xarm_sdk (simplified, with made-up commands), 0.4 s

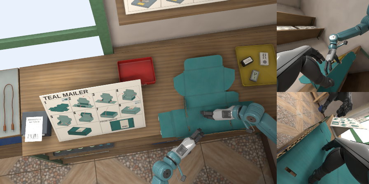R 595 -20 816, 35 2 -94, 7 100 5, 96, tips 16 -11 123, 22 97 127, 4 107 126. L 483 107 891, 41 -65 -63, -46 45 -76, 63, tips 14 -1 124, 21 -79 125, 4 -79 125. Base. Camera 321 394 2196, 30 -4 -95, -16 -99 0
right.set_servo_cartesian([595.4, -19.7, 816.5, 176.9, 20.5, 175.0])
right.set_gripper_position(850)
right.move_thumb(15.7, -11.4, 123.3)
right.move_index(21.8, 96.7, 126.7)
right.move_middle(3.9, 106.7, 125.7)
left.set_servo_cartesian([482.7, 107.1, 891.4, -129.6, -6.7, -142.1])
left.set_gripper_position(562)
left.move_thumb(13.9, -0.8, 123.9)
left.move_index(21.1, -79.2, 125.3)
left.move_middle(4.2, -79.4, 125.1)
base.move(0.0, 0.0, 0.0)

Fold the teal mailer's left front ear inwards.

right.set_servo_cartesian([593.2, -21.6, 802.8, 177.9, 19.8, 175.5])
right.set_gripper_position(737)
right.move_thumb(20.3, -6.8, 124.8)
right.move_index(23.7, 93.2, 126.7)
right.move_middle(4.0, 106.6, 125.8)
left.set_servo_cartesian([493.0, 127.9, 879.0, -144.4, -22.6, -126.5])
left.set_gripper_position(526)
left.move_thumb(15.1, -9.1, 124.6)
left.move_index(21.1, -82.8, 125.3)
left.move_middle(4.2, -82.2, 125.1)
base.move(0.0, 0.1, 0.0)
